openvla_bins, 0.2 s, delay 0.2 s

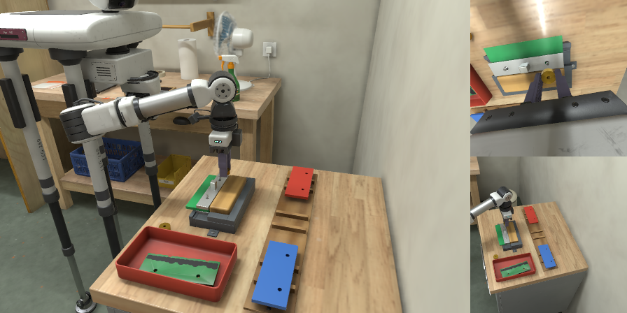R -27 34 884, 2 89 46, 21 -45 86, 25. Base. Camera 522, -2 -89 -46

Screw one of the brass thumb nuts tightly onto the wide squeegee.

124 129 130 128 128 127 47 128 128 128
